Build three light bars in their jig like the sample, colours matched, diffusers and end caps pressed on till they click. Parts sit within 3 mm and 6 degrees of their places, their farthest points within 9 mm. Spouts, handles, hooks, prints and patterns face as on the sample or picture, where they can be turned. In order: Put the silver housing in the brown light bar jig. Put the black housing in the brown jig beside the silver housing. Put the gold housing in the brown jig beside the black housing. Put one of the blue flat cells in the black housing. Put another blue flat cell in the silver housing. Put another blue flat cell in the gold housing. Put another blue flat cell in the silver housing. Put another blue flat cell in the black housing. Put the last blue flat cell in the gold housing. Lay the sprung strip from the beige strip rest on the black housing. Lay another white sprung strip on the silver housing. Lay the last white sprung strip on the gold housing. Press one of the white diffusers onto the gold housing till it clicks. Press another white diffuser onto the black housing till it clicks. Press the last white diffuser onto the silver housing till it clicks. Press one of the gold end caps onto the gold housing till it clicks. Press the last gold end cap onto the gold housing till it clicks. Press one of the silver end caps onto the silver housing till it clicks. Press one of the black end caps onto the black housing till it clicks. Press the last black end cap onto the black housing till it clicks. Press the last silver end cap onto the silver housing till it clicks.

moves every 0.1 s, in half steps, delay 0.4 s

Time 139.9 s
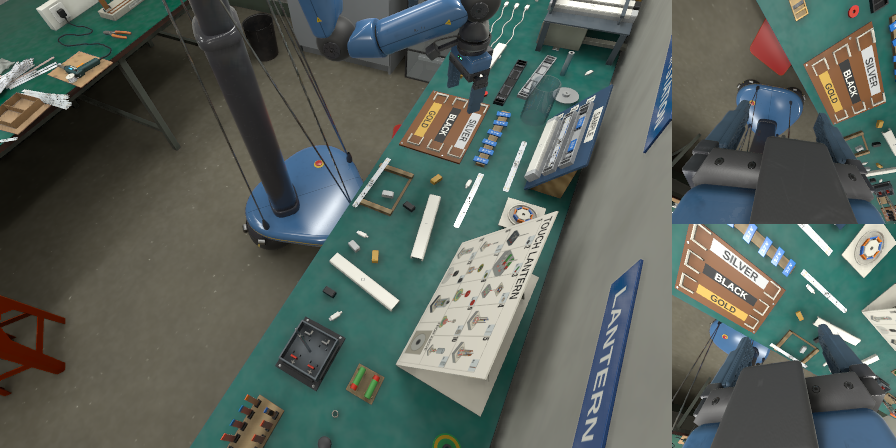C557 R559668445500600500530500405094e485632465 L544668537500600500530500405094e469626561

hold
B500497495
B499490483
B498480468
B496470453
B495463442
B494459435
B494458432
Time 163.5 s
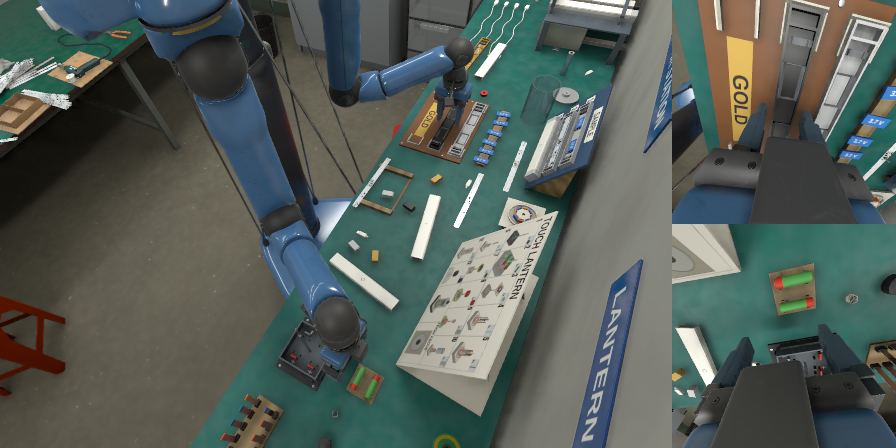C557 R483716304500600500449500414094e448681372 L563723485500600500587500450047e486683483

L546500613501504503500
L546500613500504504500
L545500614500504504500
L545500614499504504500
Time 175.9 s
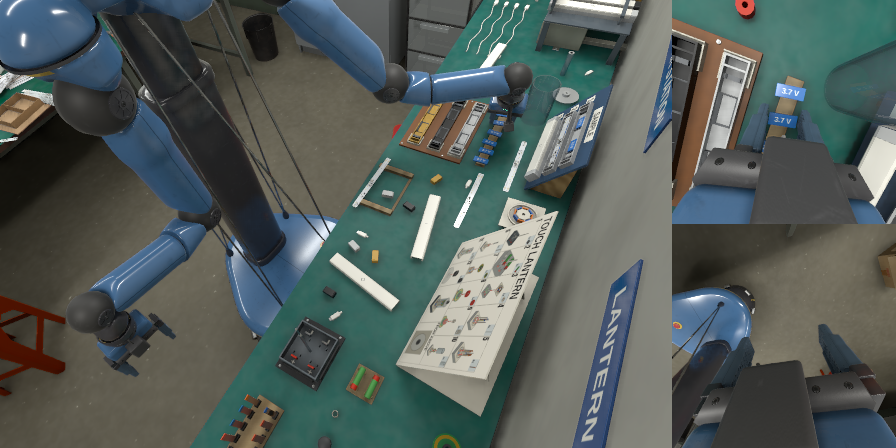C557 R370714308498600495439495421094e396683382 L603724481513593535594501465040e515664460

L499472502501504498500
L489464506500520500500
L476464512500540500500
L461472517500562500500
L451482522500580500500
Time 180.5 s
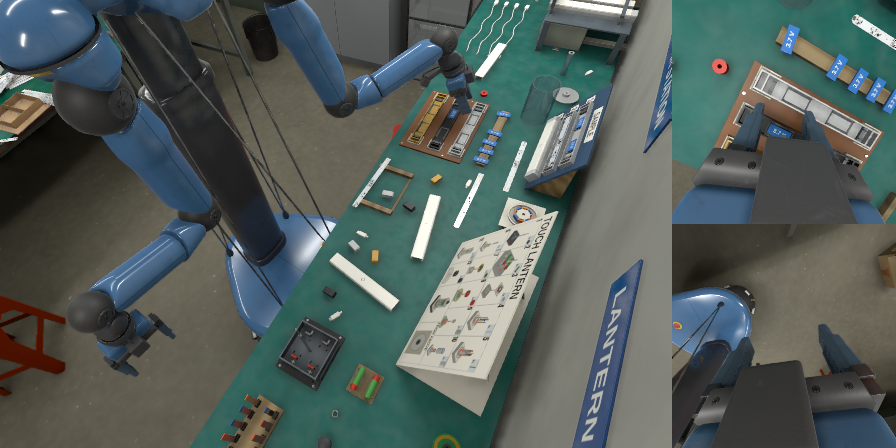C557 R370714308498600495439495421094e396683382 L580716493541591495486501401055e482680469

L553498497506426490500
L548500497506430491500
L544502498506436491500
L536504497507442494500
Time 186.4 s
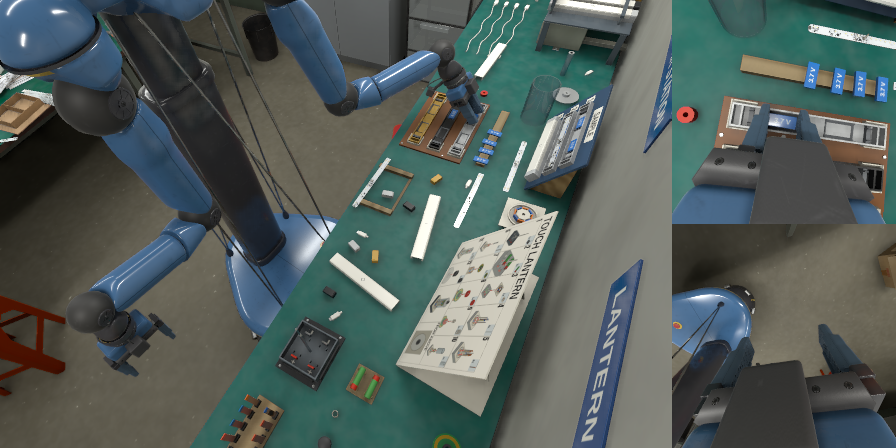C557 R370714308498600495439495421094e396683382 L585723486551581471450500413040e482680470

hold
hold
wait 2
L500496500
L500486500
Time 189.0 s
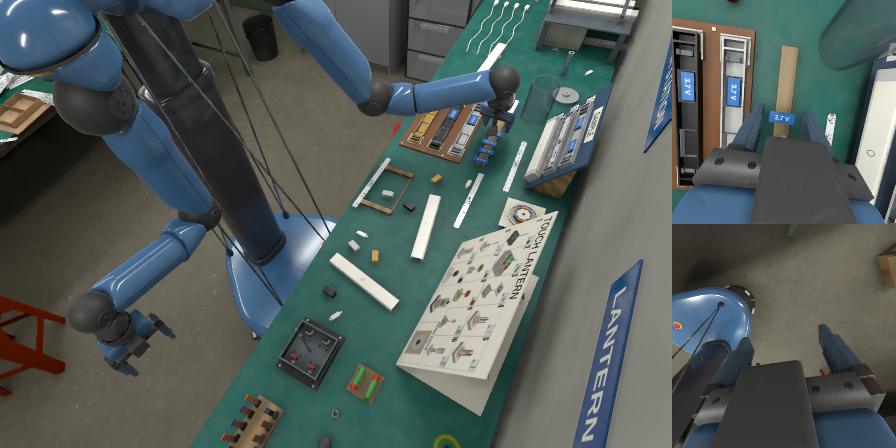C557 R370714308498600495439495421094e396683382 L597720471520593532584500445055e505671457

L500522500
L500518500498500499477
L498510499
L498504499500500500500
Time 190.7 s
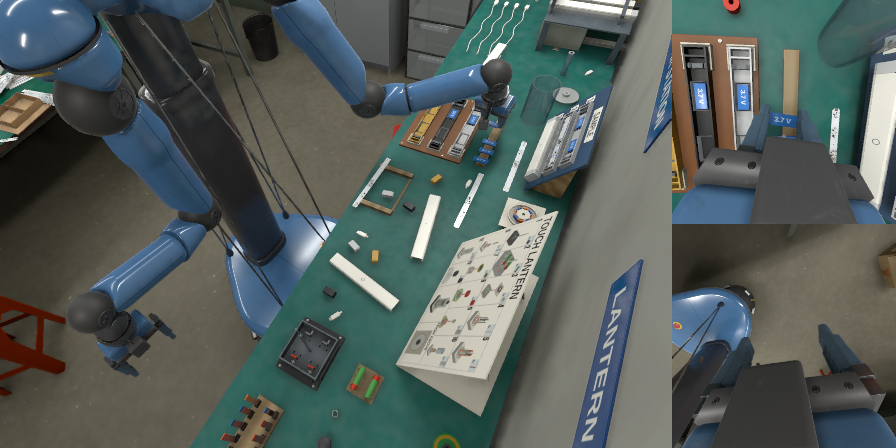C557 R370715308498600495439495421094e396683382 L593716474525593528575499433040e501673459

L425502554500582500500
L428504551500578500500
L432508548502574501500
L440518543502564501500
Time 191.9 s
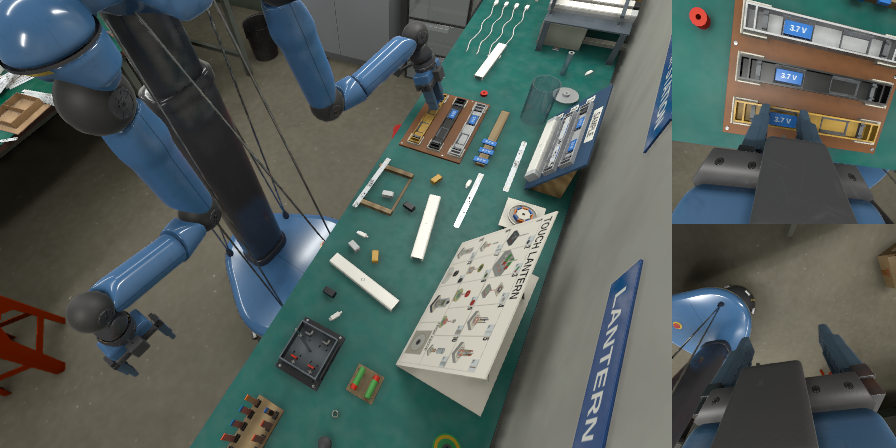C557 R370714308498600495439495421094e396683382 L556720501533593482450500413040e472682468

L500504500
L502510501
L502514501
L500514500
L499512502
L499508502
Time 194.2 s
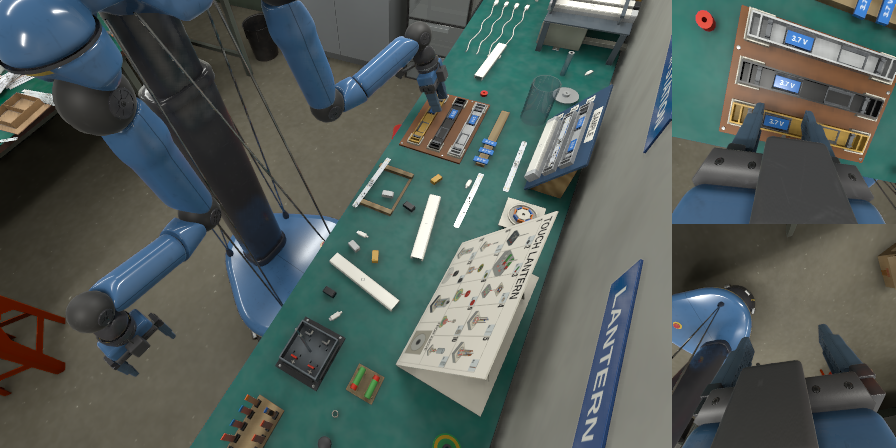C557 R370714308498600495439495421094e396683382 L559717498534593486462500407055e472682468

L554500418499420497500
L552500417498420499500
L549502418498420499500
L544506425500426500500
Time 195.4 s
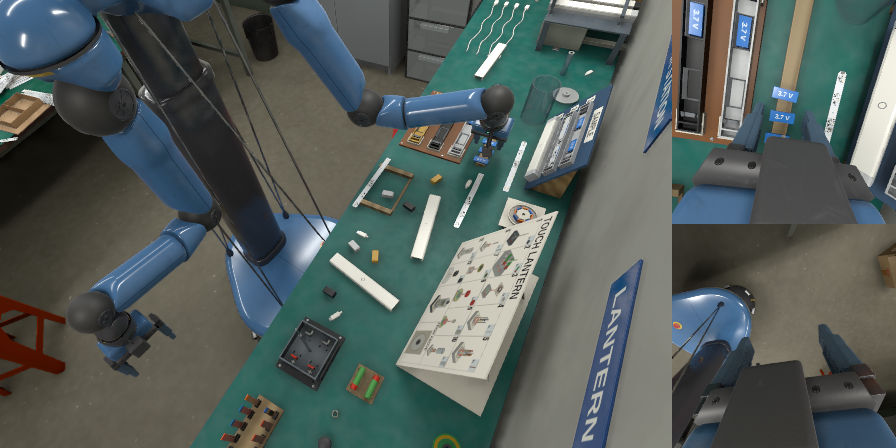C557 R370715308498600495439495421094e396683382 L587719454517593533588501452055e499674451

L499508502
L499518502
L500522500
L500518500500500500477
L498510499
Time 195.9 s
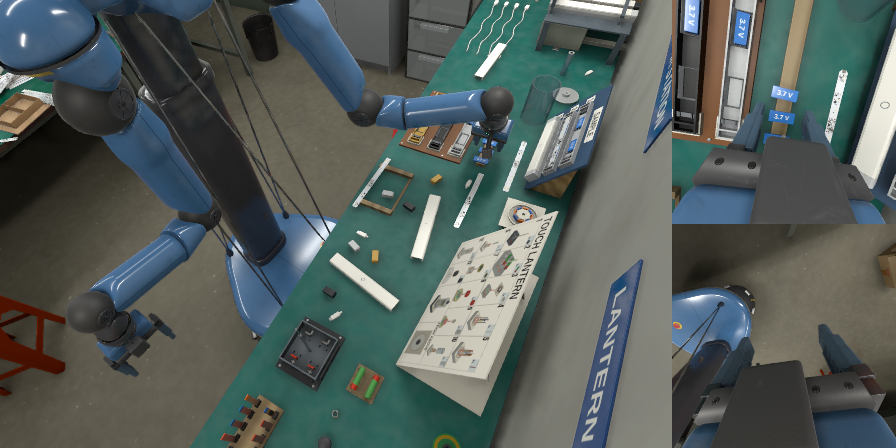C557 R370714308498600495439495421094e396683382 L587720454518593533588500452055e499674451

hold
hold
hold
hold
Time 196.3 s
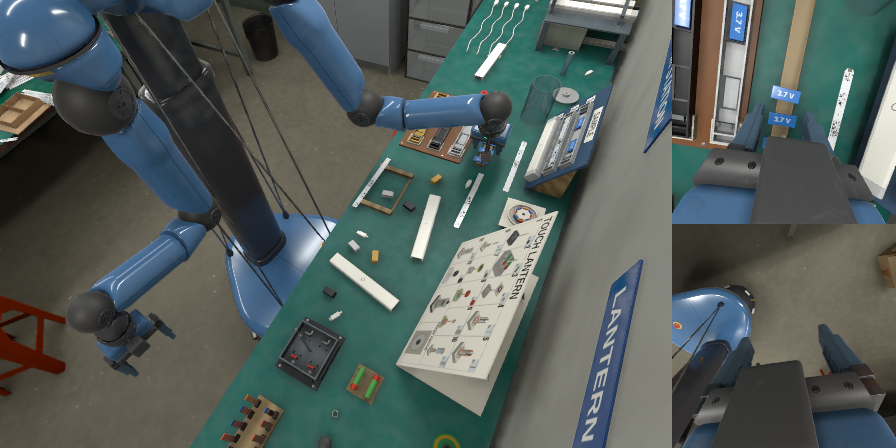C557 R370714308498600495439495421094e396683382 L587724454517593533588501452055e498674451

L502498501
L502488501
L500476500500502500500
L496472505501514498500
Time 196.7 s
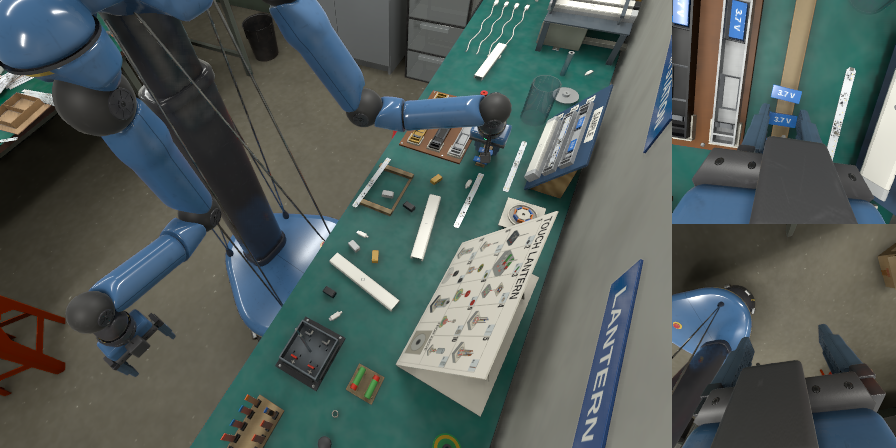C557 R370714308498600495439495421094e396683382 L587724454518593533588500452040e498674452

L492476510500532500490
L487482516500552500500
L481488521500570500500
L478494524500580500500
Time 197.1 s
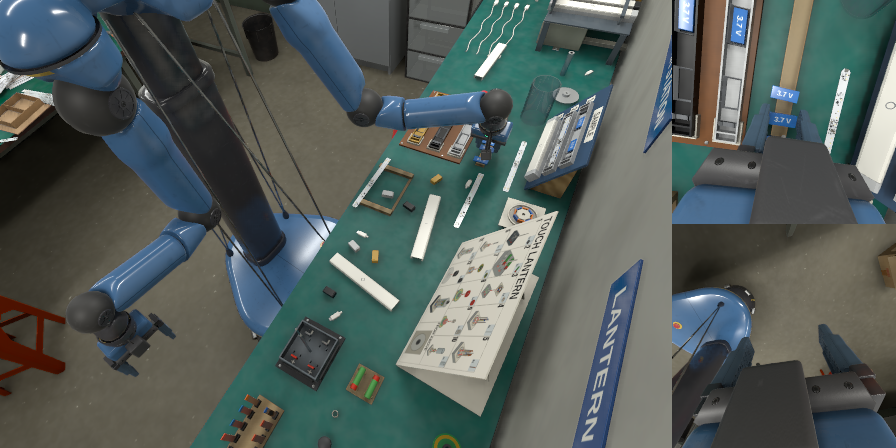C557 R370714308498600495439495421094e396683382 L587721454519593532587500450040e498674452

L478496524500584500500
L478498524500586500500
L477500521500584500500
L477502519500578500500
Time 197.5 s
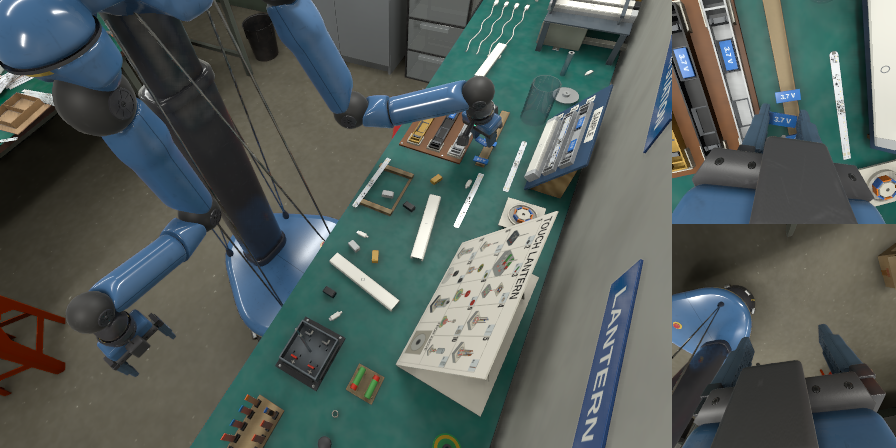C557 R370715308498600495439495421094e396683382 L584718457529593523563500422040e489678455

L477504519502572501500
L478504517502562501500
L482506514500552500500
L488512508500534500500
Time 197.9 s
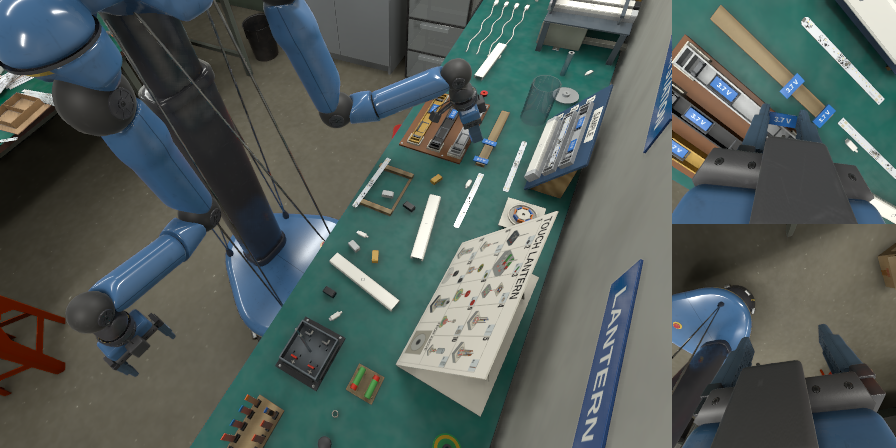C557 R370714308498600495439495421094e396683382 L578717462537593498497499400040e479681460

L494516504500516500500
L497512501500506500500
hold
hold
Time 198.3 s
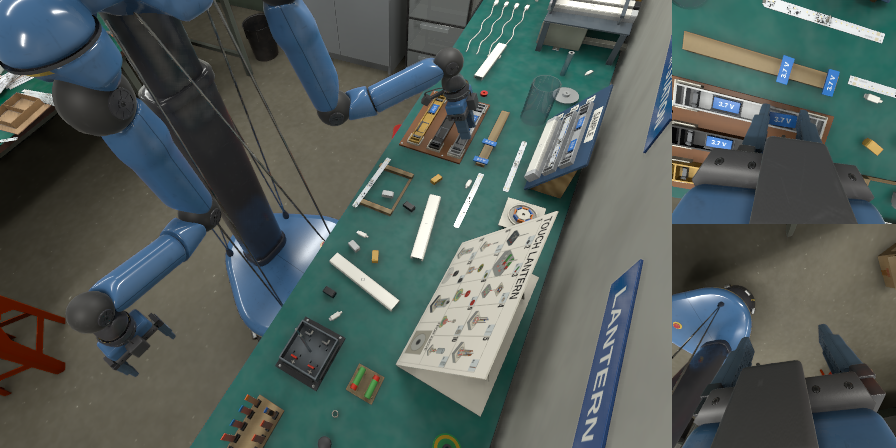C557 R370714308498600495439495421094e396683382 L574719466533593483455500411040e477681463

hold
L500504500
L501510498502502501500
L501514498
L500514500
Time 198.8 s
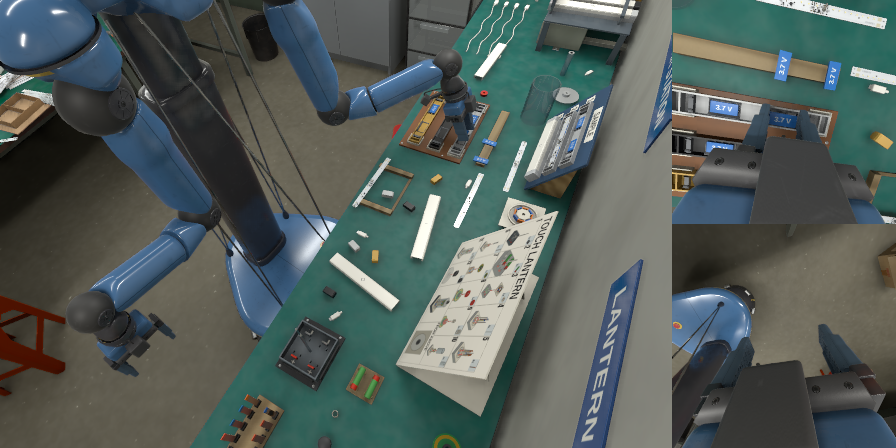C557 R370714308498600495439495421094e396683382 L574721466532593481451500413040e477681463

L498512499
L500508500
hold
hold
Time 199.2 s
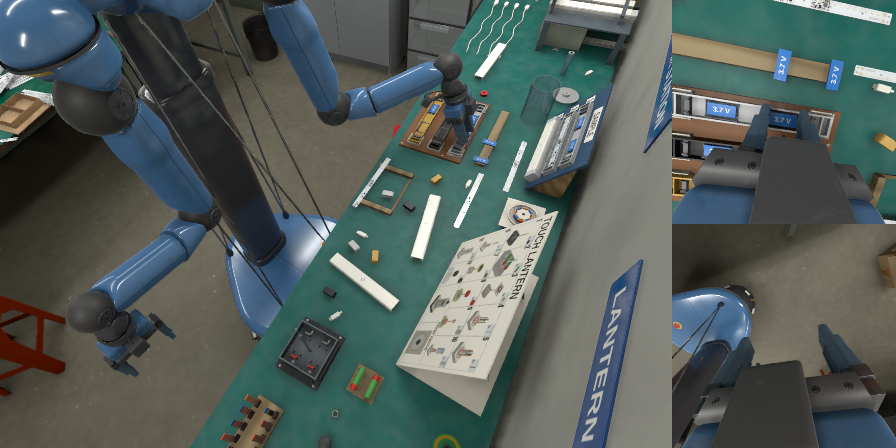C557 R370714308498600495439495421094e396683382 L574723466532593482450500414040e477681463

L500502500501500498515
hold
L500502500500500500500
hold
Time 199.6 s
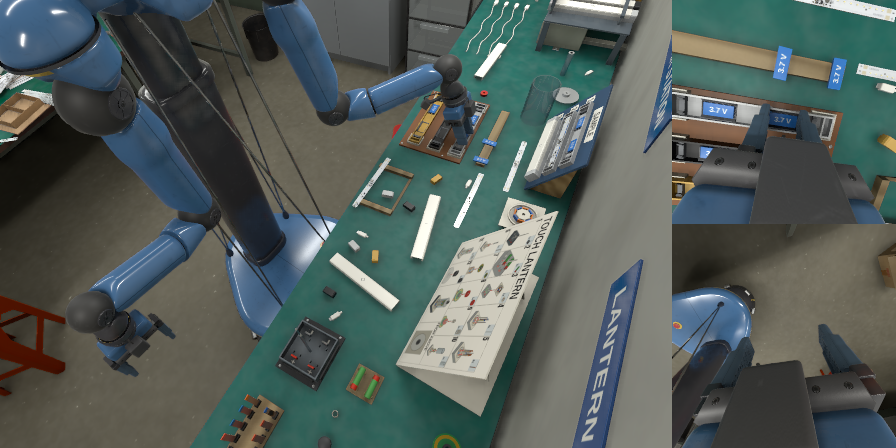C557 R370714308498600495439495421094e396683382 L574724466532593482450500413040e477681463

hold
hold
L500498500
L500488500
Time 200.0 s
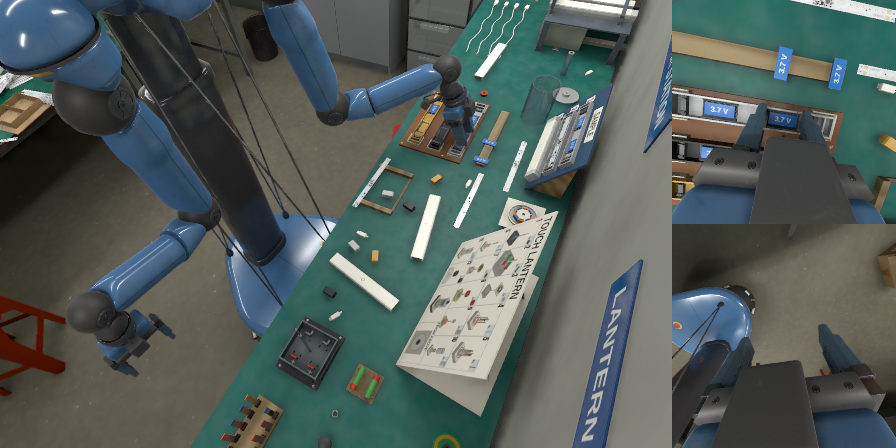C557 R370715308498600495439495421094e396683382 L574724466532593482450500413055e477681463

L501478498500496500500
L505474493500482500500
L508476486500466500500
L511482477500448500500
L514486469500432500500
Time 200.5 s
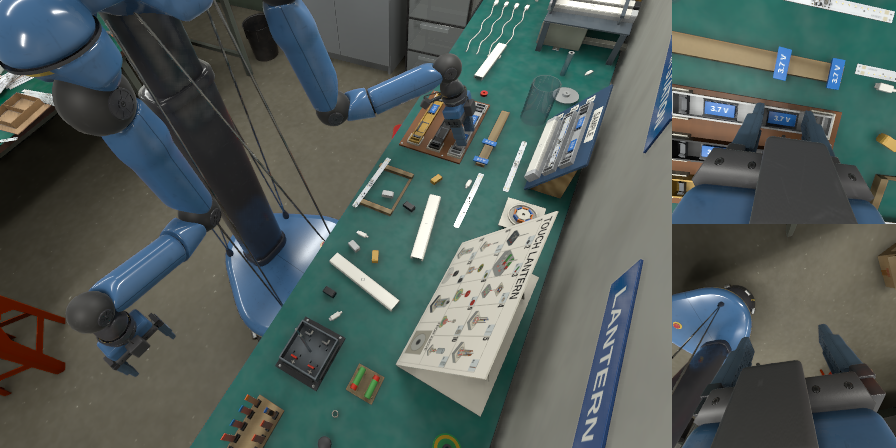C557 R370714308498600495439495421094e396683382 L573724466532593482450500414055e477681463

L516492465500422500500
L518496464498418499500
L516498463498418499500
L511500466500420500500
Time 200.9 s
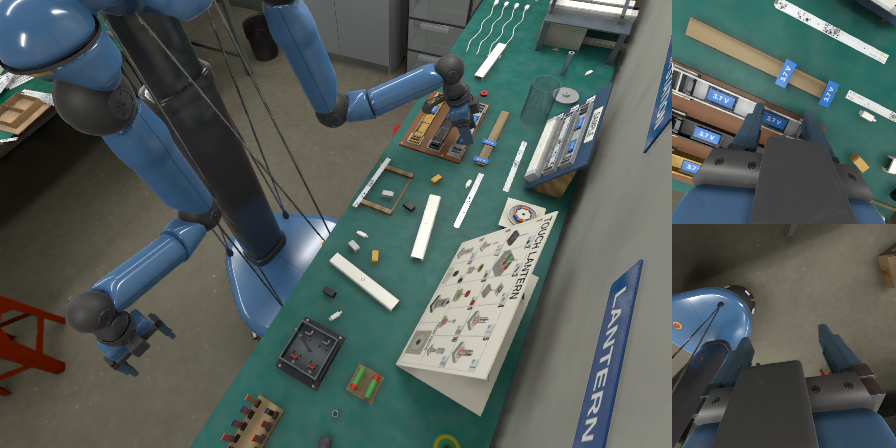C557 R370714308498600495439495421094e396683382 L576718462536593493480501402055e476681461

L511502468500424500500
L510502469500430500500
L507502471498438499500
L506504474498446499500
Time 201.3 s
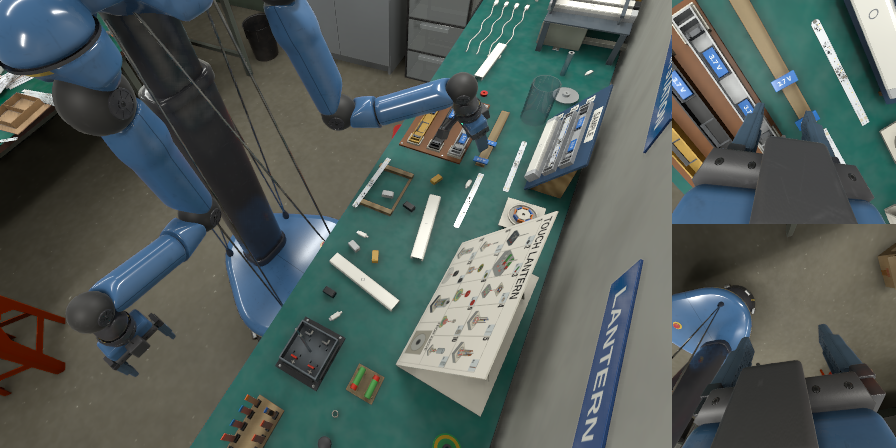C557 R370714308498600495439495421094e396683382 L579718454534593515540500408055e481680457

L504508484500462500500
L502510490500480500500
L500506496500492500500
hold
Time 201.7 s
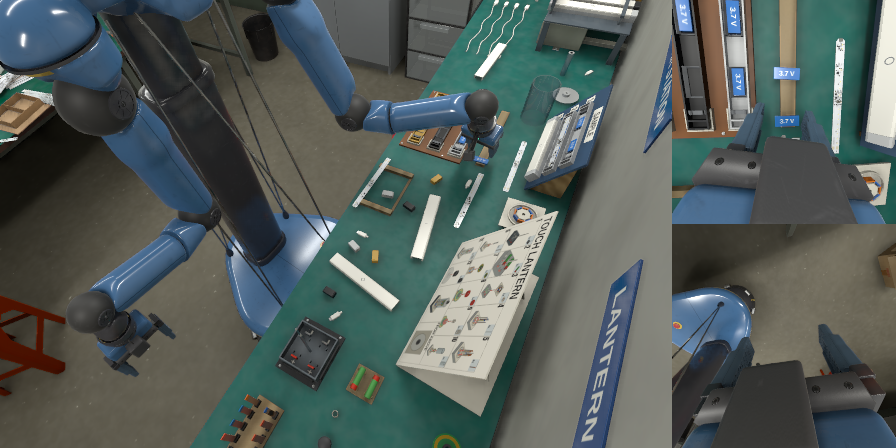C557 R370715308498600495439495421094e396683382 L581718447523593530579500439055e491677452

hold
L499510502
L500518500498500499500
L500520500
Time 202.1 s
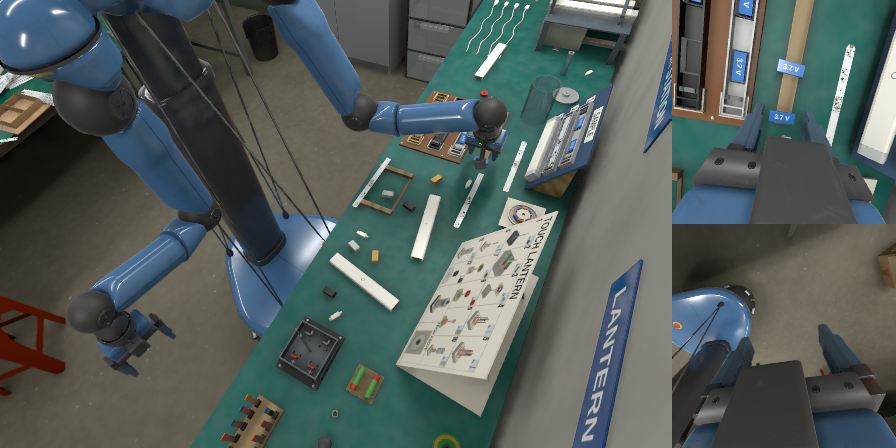C557 R370714308498600495439495421094e396683382 L581720445518593533587500451055e495675449

L500518500500500500477
L500512500
L500502500
hold
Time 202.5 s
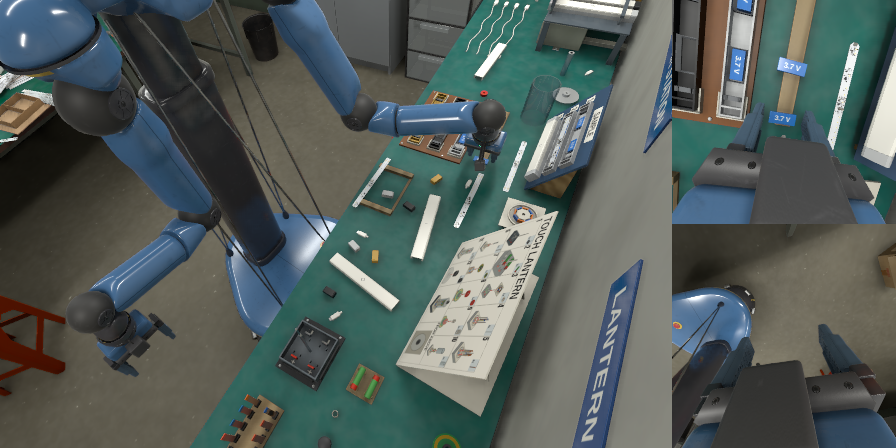C557 R370715308498600495439495421094e396683382 L581722445518593533587500451055e495675449

hold
hold
L500498500
L500488500
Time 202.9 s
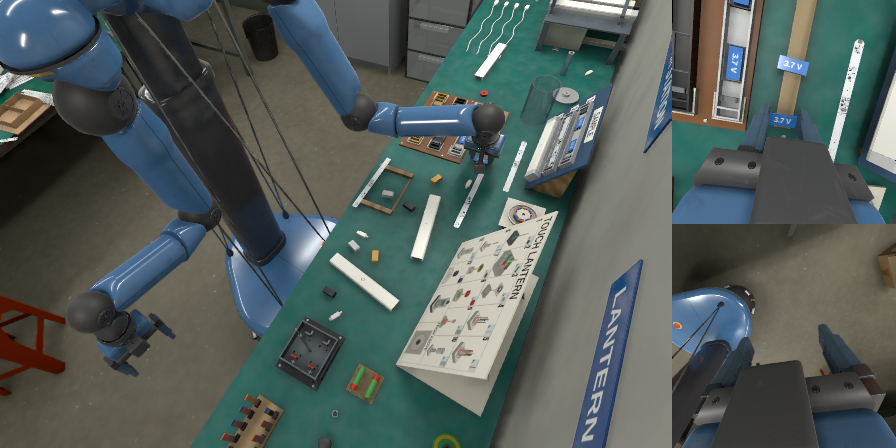C557 R370714308498600495439495421094e396683382 L581724445518593533587500451040e494675449

L499474502500502500500
L494462510500516500500
L485460522500534500500
L475468537500554500500
L468480548500572500500
L462490552500582500500
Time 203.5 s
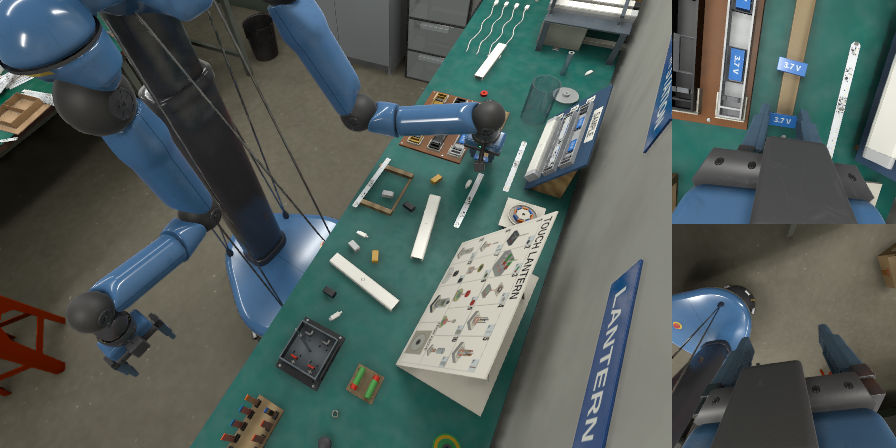C557 R370714308498600495439495421094e396683382 L581723445518593533587500451040e494675449

L460496553502584501500
L460500553502584501500
L461502551500584500500
L462504547500578500500
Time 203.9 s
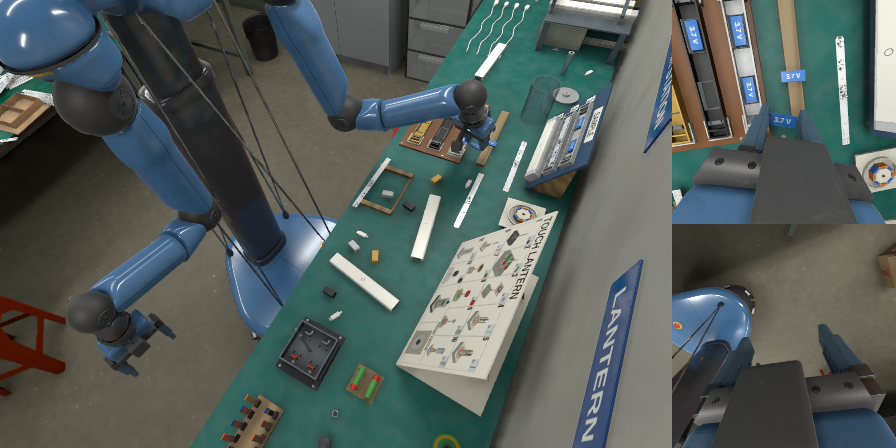C557 R370715308498600495439495421094e396683382 L576715453529593522561499421040e483680455

L464506544503572499500
L468514539503562499500
L472520532502552501500
L482524519500532500500
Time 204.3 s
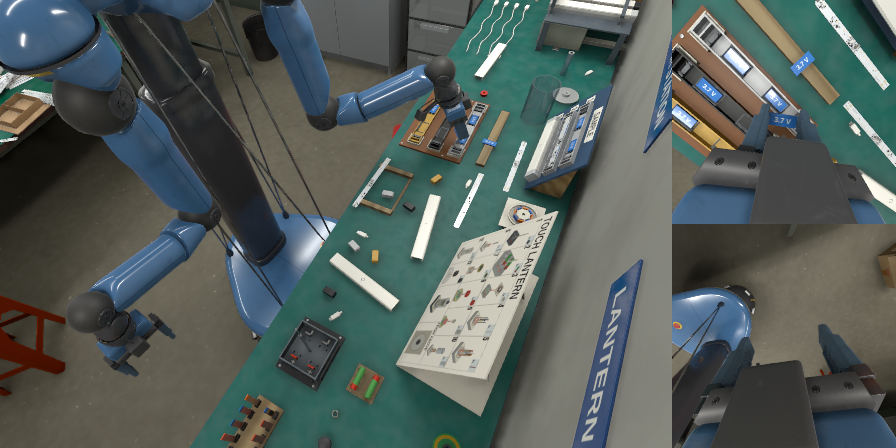C557 R370714308498600495439495421094e396683382 L567714465537593500502499400040e469682460

L493524506500514500500
L497516501
hold
hold
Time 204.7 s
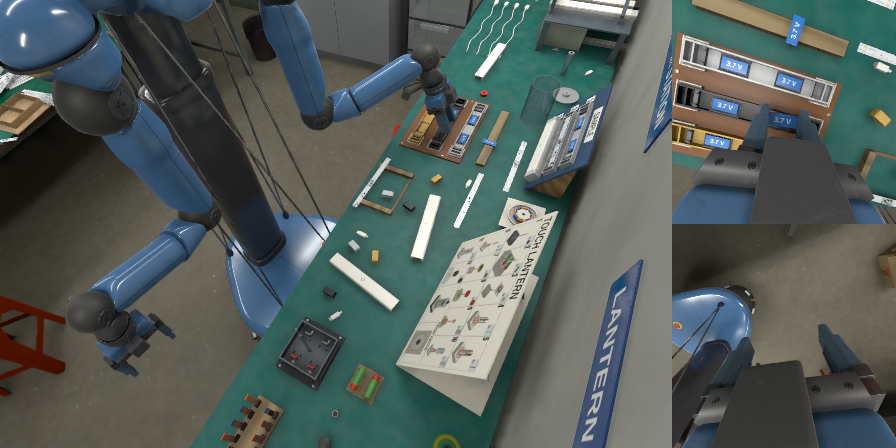C557 R370714308498600495439495421094e396683382 L560717473534593483456500410040e466683462

hold
L497502501501500503500
L497506503
L497510501
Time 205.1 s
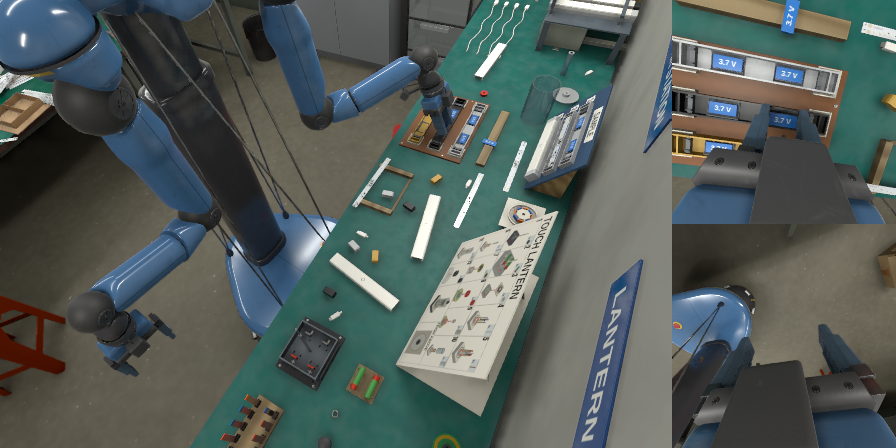C557 R370714308498600495439495421094e396683382 L559721474533593481450500413040e465683462

L497512501
L500512500
L500508500
L500504500
hold
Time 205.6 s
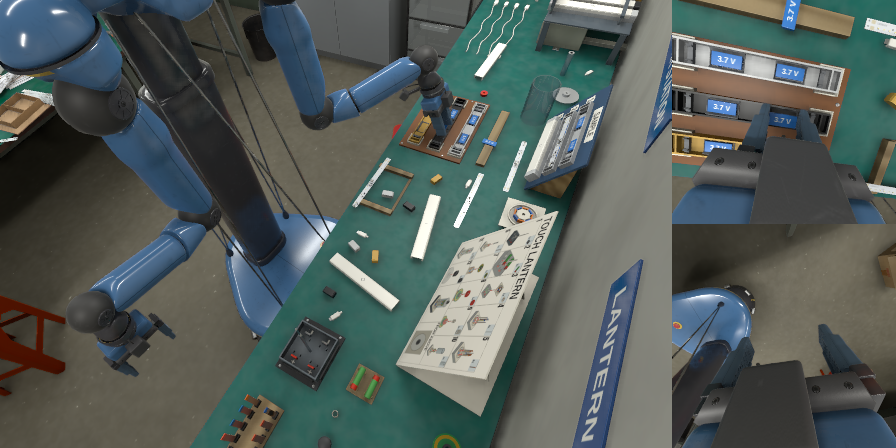C557 R370714308498600495439495421094e396683382 L559722474532593482450500413040e465683462

hold
L500500500500500500515
hold
hold
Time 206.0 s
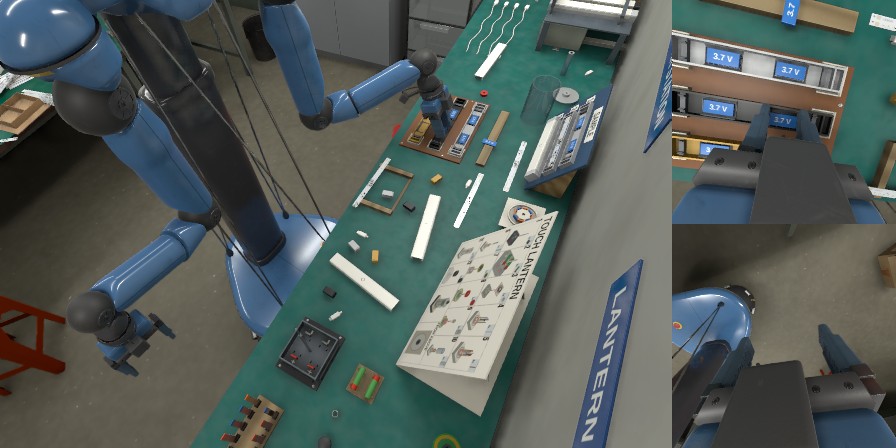C557 R370714308498600495439495421094e396683382 L559724474532593482450500413040e465683462

hold
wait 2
L500496500
L500488500
L504478500500496500500
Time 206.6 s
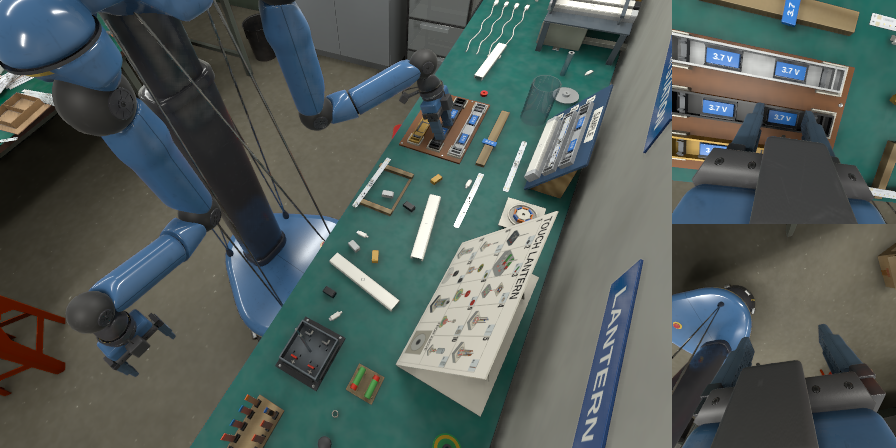C557 R370714308498600495439495421094e396683382 L559724474532593482450500413055e465683462

L517470496500480500500
L530468488500462500500
L545476483500442500500
L555484481500428500500
